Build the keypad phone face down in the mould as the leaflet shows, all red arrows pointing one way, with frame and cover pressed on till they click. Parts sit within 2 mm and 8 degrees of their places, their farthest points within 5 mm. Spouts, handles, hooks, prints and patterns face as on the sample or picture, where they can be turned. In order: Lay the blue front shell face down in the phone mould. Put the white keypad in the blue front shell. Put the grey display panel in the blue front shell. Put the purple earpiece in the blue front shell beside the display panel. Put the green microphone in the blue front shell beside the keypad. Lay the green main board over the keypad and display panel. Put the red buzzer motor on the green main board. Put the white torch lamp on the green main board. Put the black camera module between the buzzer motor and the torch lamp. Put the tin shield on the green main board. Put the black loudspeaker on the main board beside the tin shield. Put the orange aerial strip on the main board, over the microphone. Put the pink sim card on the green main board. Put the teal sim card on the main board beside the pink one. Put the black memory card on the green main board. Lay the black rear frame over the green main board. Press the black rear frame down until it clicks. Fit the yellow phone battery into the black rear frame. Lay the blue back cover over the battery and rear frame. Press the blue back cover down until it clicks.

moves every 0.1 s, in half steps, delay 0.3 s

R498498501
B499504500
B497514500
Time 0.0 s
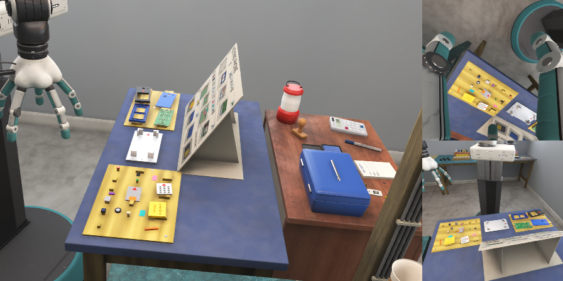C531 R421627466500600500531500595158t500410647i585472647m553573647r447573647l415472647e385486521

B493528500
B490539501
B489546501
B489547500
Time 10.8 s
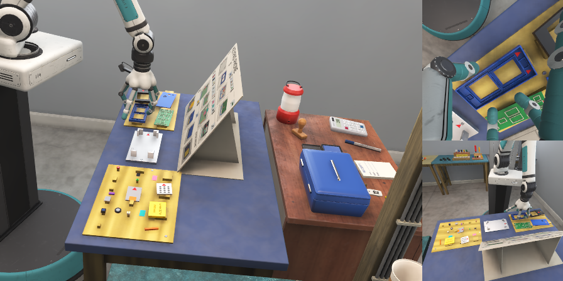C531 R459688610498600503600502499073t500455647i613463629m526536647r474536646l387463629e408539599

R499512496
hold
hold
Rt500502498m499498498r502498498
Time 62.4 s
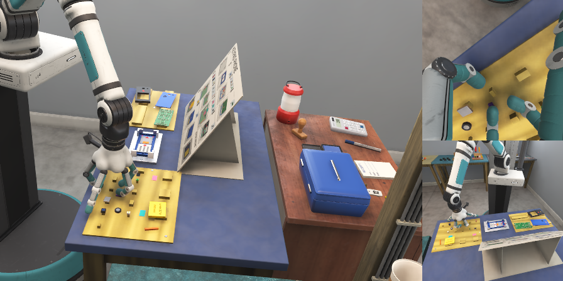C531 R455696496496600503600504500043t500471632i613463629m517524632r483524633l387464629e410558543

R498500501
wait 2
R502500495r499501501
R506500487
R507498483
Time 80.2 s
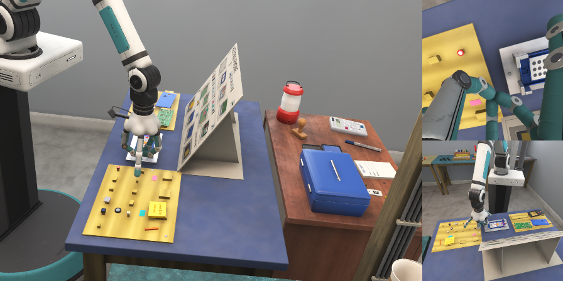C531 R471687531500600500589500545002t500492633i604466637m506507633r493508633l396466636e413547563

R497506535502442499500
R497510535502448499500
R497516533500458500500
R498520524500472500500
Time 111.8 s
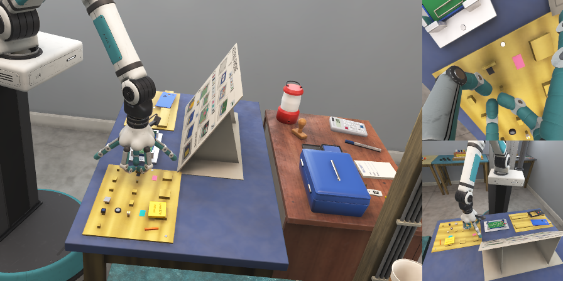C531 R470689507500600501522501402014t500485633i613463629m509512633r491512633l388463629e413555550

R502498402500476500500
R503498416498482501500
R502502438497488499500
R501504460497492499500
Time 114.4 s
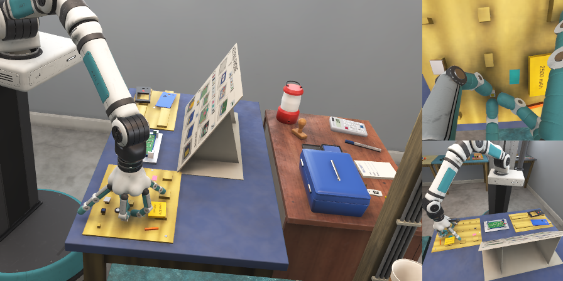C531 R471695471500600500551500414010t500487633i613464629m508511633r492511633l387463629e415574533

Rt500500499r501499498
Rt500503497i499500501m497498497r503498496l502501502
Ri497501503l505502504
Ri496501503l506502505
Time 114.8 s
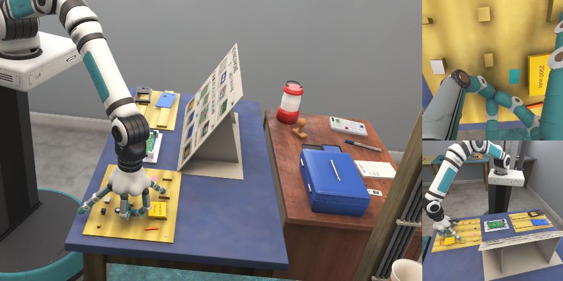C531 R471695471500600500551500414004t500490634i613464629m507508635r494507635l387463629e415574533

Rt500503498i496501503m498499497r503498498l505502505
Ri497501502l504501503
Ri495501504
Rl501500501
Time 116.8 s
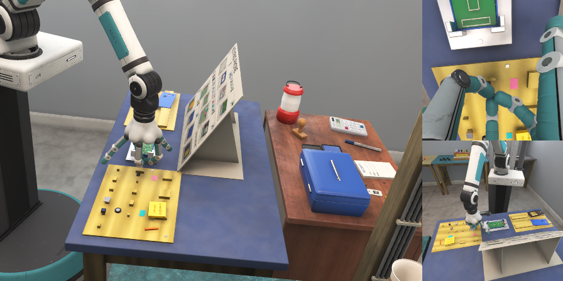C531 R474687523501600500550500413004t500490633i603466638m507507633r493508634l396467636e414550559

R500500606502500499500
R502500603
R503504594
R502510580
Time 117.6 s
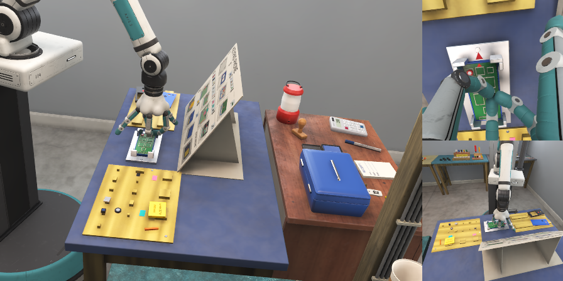C531 R476689568501600501550500413004t500490633i603467638m507507633r493508634l396467636e416545581

hold
hold
hold
hold
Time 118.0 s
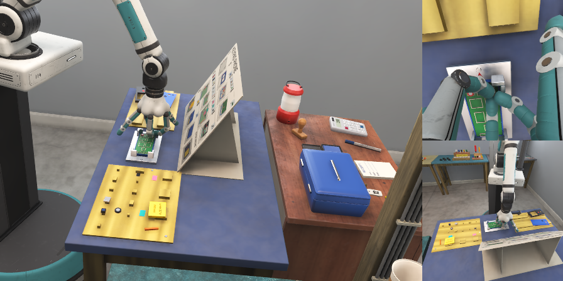C531 R476692571502600501550500413004t500490633i603467638m507507633r493508634l396467636e418546581

hold
R497500497
hold
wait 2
R497498499499502504500
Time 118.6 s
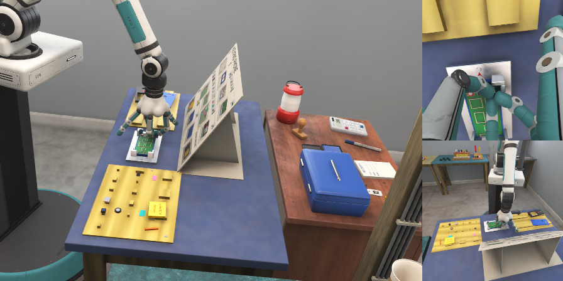C531 R475693571502600502550500413004t500490633i603467638m507507633r493508634l396467636e418546581

R497500497498504507500
R497504499
R497506499
R497504499
hold
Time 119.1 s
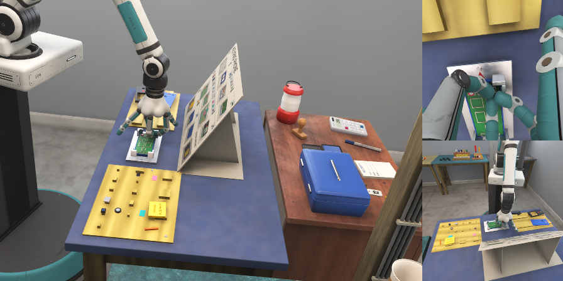C531 R475693571499600501548501412004t500490633i603467638m507507633r493508634l396467636e419547581

hold
Rt500501499i503499498m499499499r501499499
Rt500500499i501500500m500500501r501500500
Rt500499500m500501500r500501500
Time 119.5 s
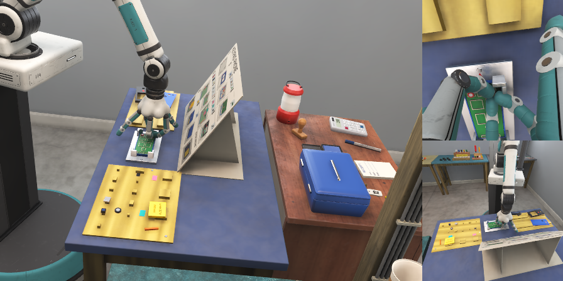C531 R475694571499600501548501412004t500490633i603467638m507507633r493508634l396467636e419547581

Rm500501500r499501500
Rt500498500i499500501m501502499r499502500
Rt500496500i505498496m502504500r498504500l496498497
Ri507498494l494498495
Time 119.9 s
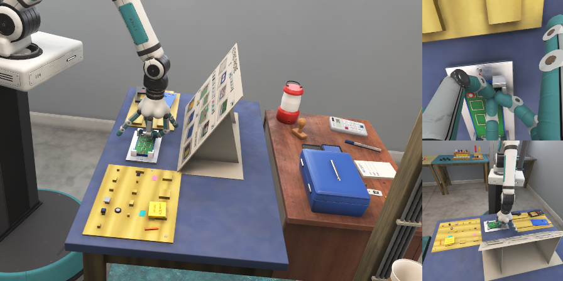C531 R475694571499600501548501412005t500490633i603467638m507508633r493508634l396467636e419547581

Rm500502500r499502500l494498495
Ri504499496r500501499l496498496
Rt500500499l497499497
Ri505498495
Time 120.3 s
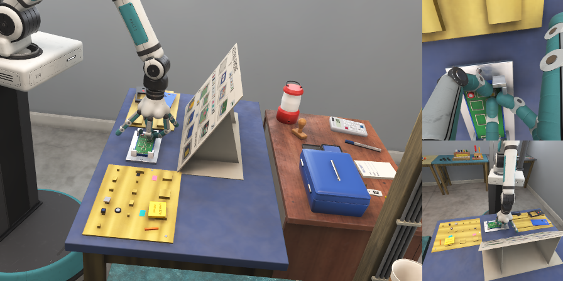C531 R475694571499600501548501412012t500486633i607465634m509511633r491511633l391465633e419547581

hold
Ri506498495
hold
Ri503499498
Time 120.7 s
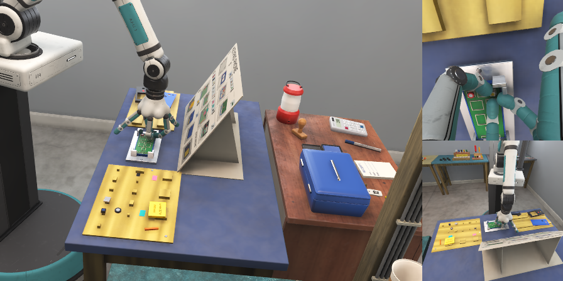C531 R475694571499600501548501412012t500486632i607465634m509511633r491512632l388464630e419547581

R496490495i503499497
R496476489500498500500
R493470467500494500500
R486476435500486500500
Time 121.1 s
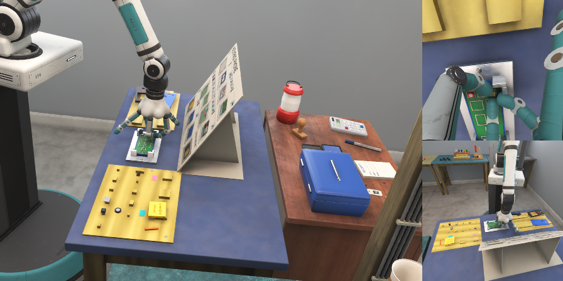C531 R475693571499600501548501412012t500486632i611464631m509511633r491512632l388464629e419547581

R479486410500480500500t500497500m501502499r499502500
R480494399500474500500
R479498397500470500500m501502500
R477500398500468500500
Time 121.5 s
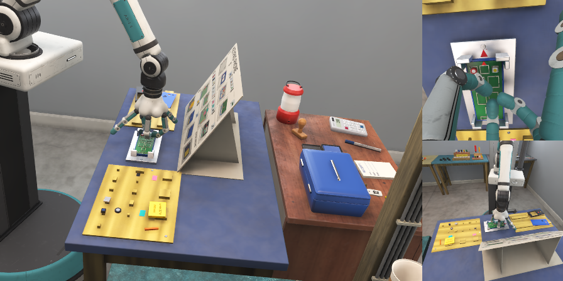C531 R473689558499600501556501417013t500485632i613463629m509512633r491512632l388464629e415545576

R477498398499466498500
R477498398497464499500
R479498397498462501500
R479500397500460500500
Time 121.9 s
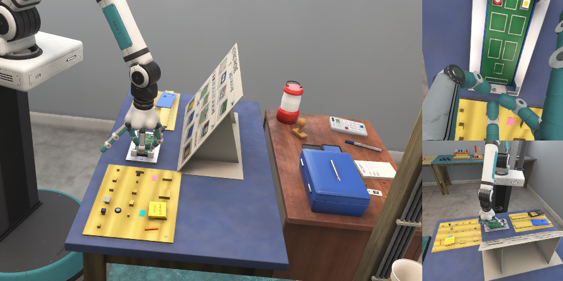C531 R469689539499600501572502430017t500483632i613463629m510513632r490513632l388464629e413546568

R479500397499460498500
R477498398497462499500
R477498398497462499500
R479498397500464500500
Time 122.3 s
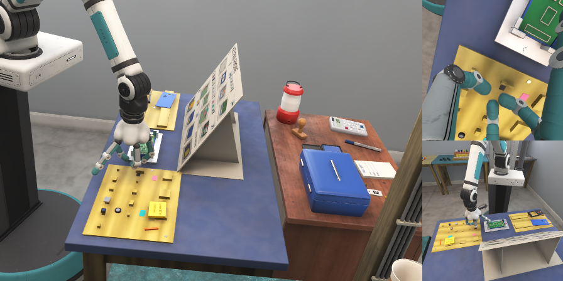C531 R464689514499600501590501457017t500483632i613463629m510513632r490514632l388464629e411550554

R480498399500466500500
R479498402500470500500
R479498410497476499500
R483498419497480499500
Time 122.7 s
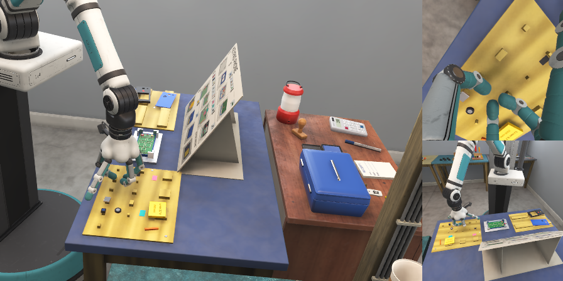C531 R460689494500600501598501480017t500483632i613463629m510513632r490514632l388464629e409554547

R487500437498486501500
R491504456500492500500
R496504476499496498500
R497500491
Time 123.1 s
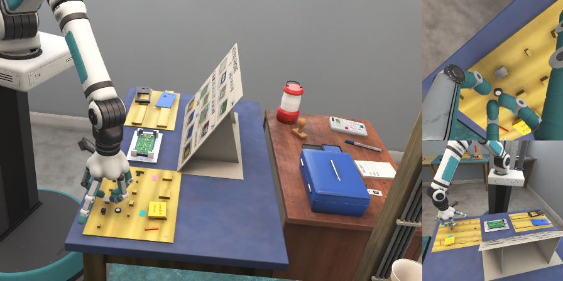C531 R456689474500600500600500498017t500483632i613463629m510513632r490514632l388464629e407562536

R498498501498500501500
hold
hold
R497510503
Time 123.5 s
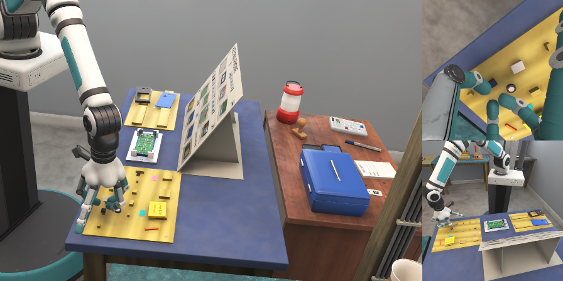C531 R456690470500600500600500500017t500483632i613463629m510513632r490514632l388464629e406564534

R497520503500502500500
R496524501
R498518501
R496510501
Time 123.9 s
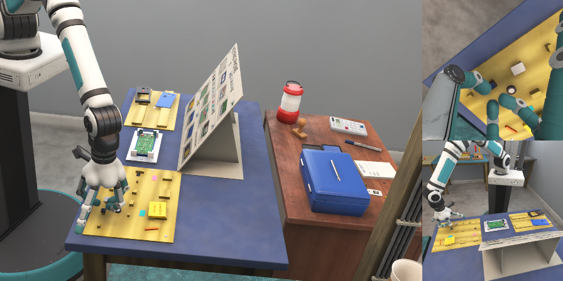C531 R455691471500600500600500500017t500483632i613463629m510513632r490514632l388464629e407564534

hold
R499498503
Rt500501500m499499500r501499500
Rt500505500m497496500r503496500
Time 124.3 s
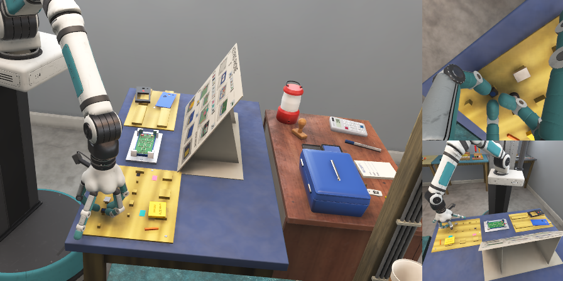C531 R455695471500600500600500499017t500483632i613463629m510513632r490514632l388464629e408567532

hold
Rt500505500m497496500r503496500
Rt500505500m497496500r503496500
Rt500501500m500499500r500499500
R498500501t500502498i498501502m499498498r501498498l502500502
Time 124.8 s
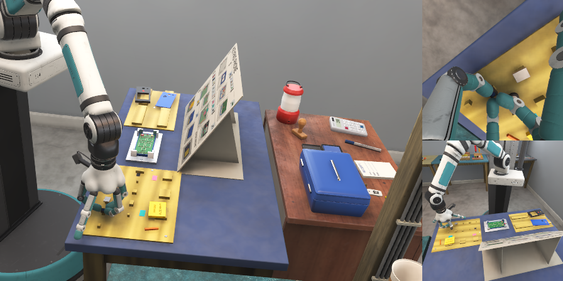C531 R455695471500600500600500499009t500488633i613463629m507510633r493510633l388464629e408566533

Ri495502504l504501504
Ri494502505m498499498l506502505
Ri494502505l503501503
hold
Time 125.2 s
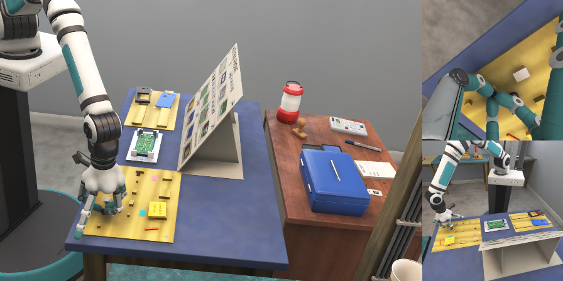C531 R455695471500600500600500499008t500488633i611464631m508509633r492510633l389464631e408567532

Ri497501502l502501502
Rr502499498l501500500
R499496503500502500500
R500482506
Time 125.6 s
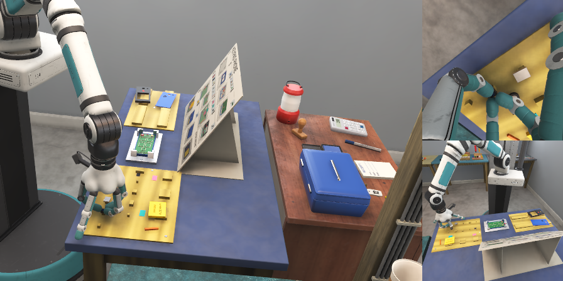C531 R455695471500600500600500499008t500488633i605466636m507510633r492510633l392465634e408567532

R502466518500504500500
R506464549499514498500
R510474579500524500500
R514486597500534500500
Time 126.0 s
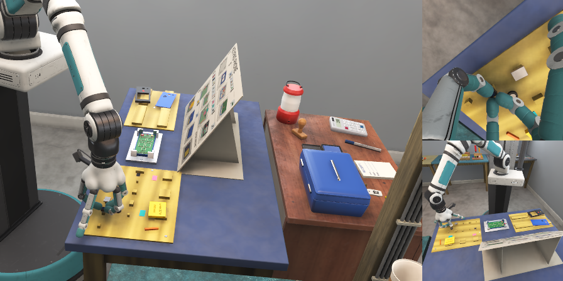C531 R455693471500600500600500498008t500488633i604466636m507510633r493510633l396466637e407566533

R517494604500540500500
R516496607502546499500
R515498605502552499500
R515498605502554499500
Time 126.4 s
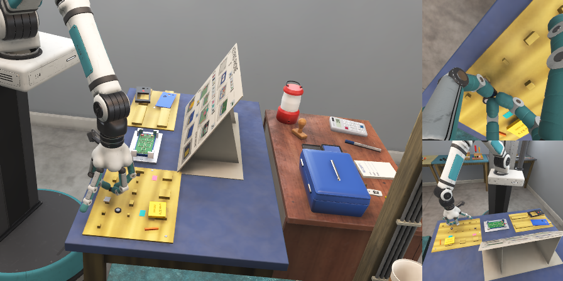C531 R458688488500600500598500478008t500488633i604466636m507510633r493510633l397466637e407557541

R515498605502556499500
R515498605500558500500
R515498605500558500500
R515498605501558497500
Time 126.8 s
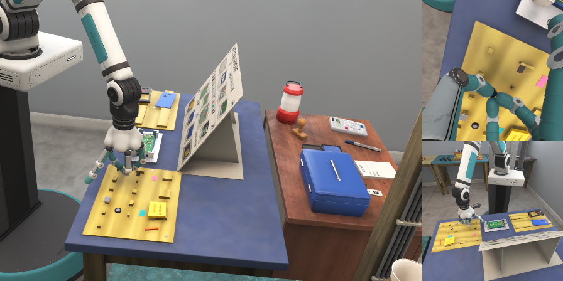C531 R462688514501600500579500439008t500488633i604466636m507510633r493510633l397466637e409549555

R514498603501558497500
R512500604502554499500
R515498605502552499500
R514498603502548499500
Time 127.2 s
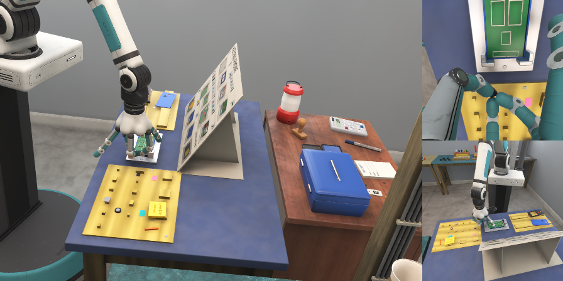C531 R466688534501600499551499414008t500488633i604466636m507510633r493510633l397466637e410545563

R513500599499542498500
R511504587499532498500
R510510573502524499500
R506518547502514499500
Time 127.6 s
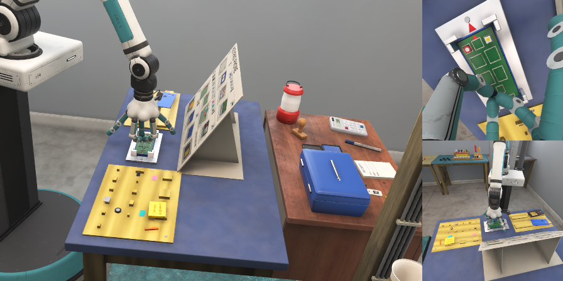C531 R469688556501600499516499401008t500488633i604466636m507510633r493510633l397466637e412543574

R502522525502506499500
R499514509502502499500
hold
hold
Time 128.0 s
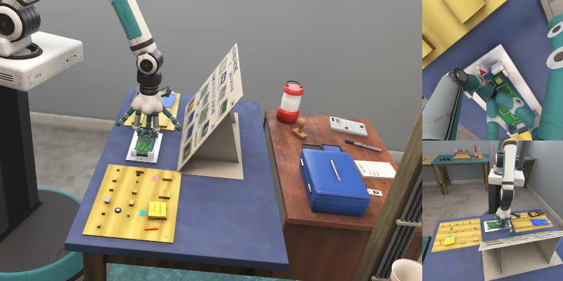C531 R471692570502600498500498400008t500488633i604466636m507510633r493510633l397466637e416544582

hold
hold
R497498499503502501500
R497500499
R497504499503502501500
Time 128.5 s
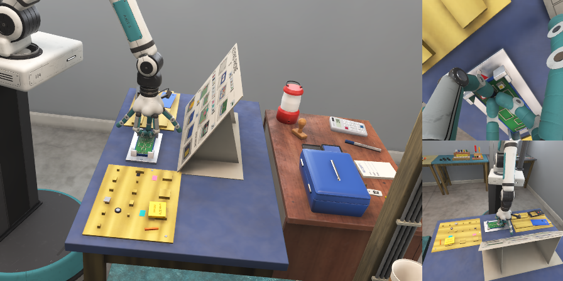C531 R471693571502600499500499400008t500488633i604466636m507510633r493510633l397466637e416544582

R497506499
R497504499
hold
R497500499
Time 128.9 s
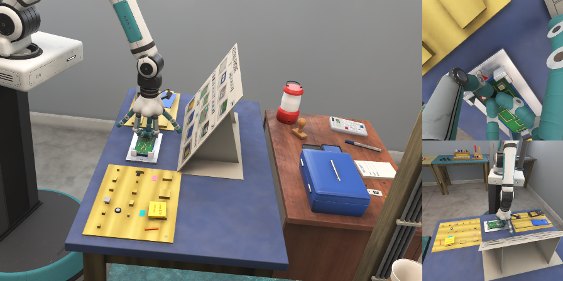C531 R471693571501600500499500400008t500488633i604466636m507510633r493510633l397466637e417545581

hold
hold
hold
hold
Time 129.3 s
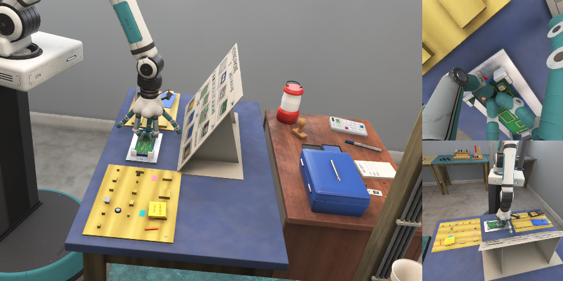C531 R471694571501600501499501400009t500488632i604466636m507510633r493511633l397466637e417545581

hold
hold
hold
hold
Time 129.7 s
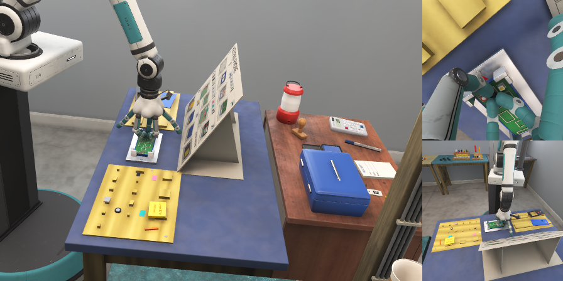C531 R471694571501600501499501400009t500488632i604466636m507510633r493511633l397466637e417545581

hold
hold
hold
hold
hold
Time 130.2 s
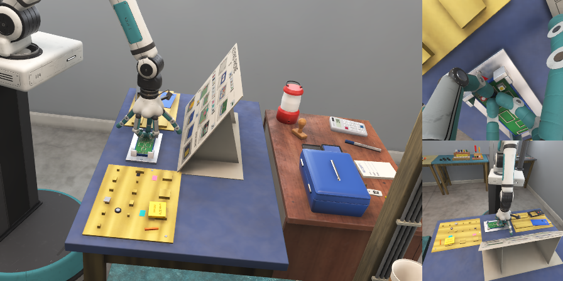C531 R471694571501600501499501400009t500488632i604466636m507510633r493511633l397466637e417545581

Ri500500501r502499499l496499497
Rt500501499m499499499r501499499l498500499
Rt500499500i499500500m500501500r499500500l501500500
Rr500501500l501500501
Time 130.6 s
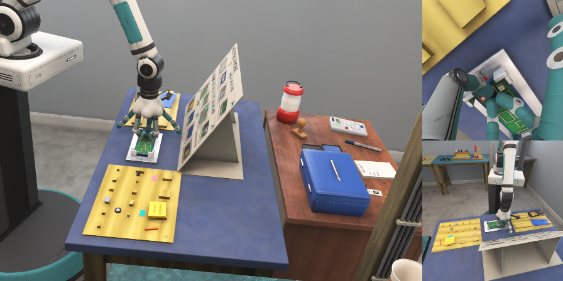C531 R471694571501600501499501400009t500488633i604466636m507510633r493510633l397466637e417545581

Rt500499500m501501500r499501500l501500501
Rt500498500i505498496m502502500r499502500l496499497
Rt500498500i506498496l494498495
Ri507498495
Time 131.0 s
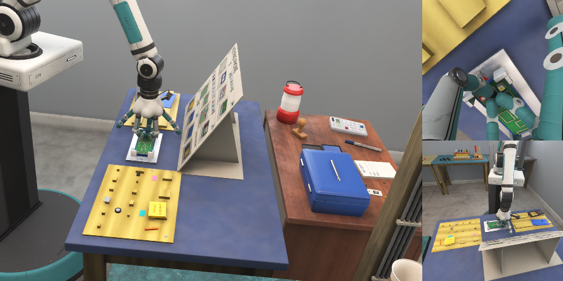C531 R471694571501600501499501400010t500487632i603467637m507511633r492511633l396466637e417545581

Ri505499496
Ri503499497l496499496
Rl496499497
hold
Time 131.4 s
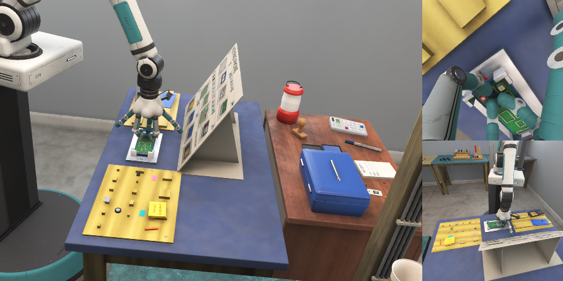C531 R471694571501600501499501400014t500485633i610464632m509512633r491512633l391464633e417545581

hold
R497492486
R496486476i501500500
R495488480494500500500
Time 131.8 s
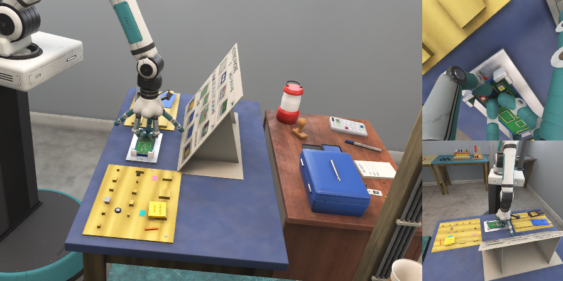C531 R471694571501600500499501400014t500485633i612464629m509513633r491512633l388464630e417545581

R497494491488500502500
R499500498
R500504500496500499500
R500506500
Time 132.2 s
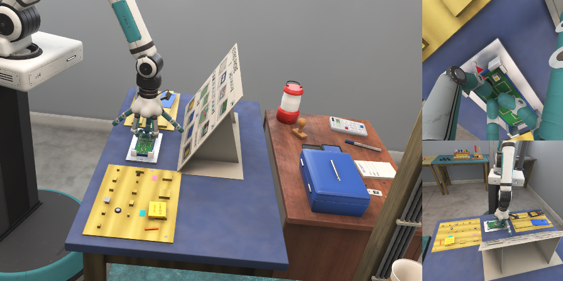C531 R471692567500600496499496400014t500485633i613463629m509513633r491512633l388463629e416544581

R497506499
R496508499
R496510499
hold
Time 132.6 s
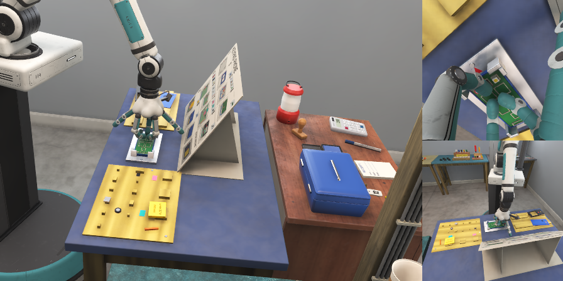C531 R471693567500600494499494400014t500485632i613464629m509513633r491512633l388463629e417545581

Rt500497503
R497496499t500496504
R496486499t500495505
R490480501t500496504
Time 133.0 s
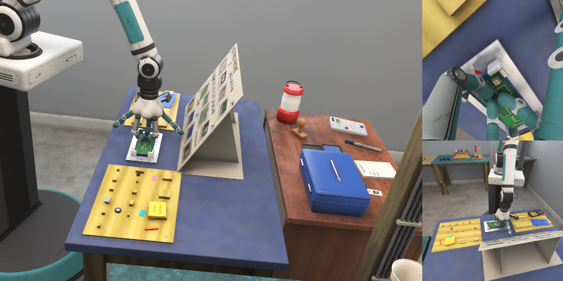C531 R471694567500600494499494400012t500488629i613464629m509513633r491512633l388463629e418546581

R484478503t500499501
R488484502t500501499
R494494500
hold
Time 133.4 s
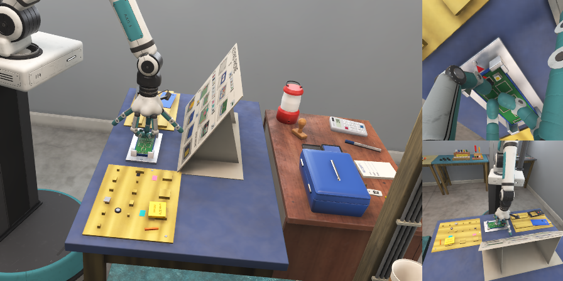C531 R470691568500600494499494400016t500483634i613464629m509513633r491512633l388463629e414543582

hold
R496490482
R493484462502502499500
R487488432
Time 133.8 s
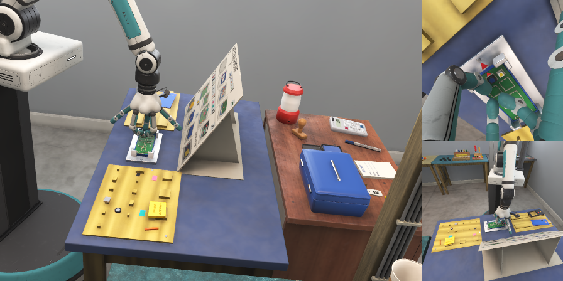C531 R469690568500600494499494400015t500484633i613464629m509513633r491512633l388463629e414543582

R483496408t500499499m501501499r499501499
R481498395502502499500t500495499m503504499r497504499
R479498391503504501500t500495500
R481498390
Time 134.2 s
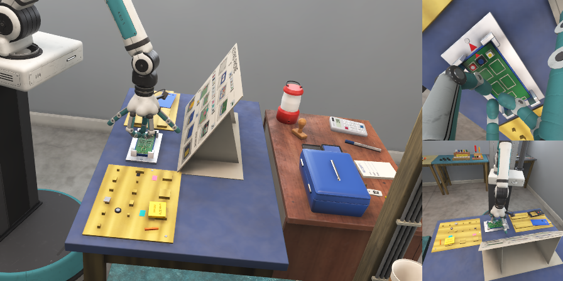C531 R467688555500600495498495400015t500484633i613464629m509513633r491513633l388463629e412542576

R481500390500504500500
R479500391502504499500
R481498390502504499500
R481498390
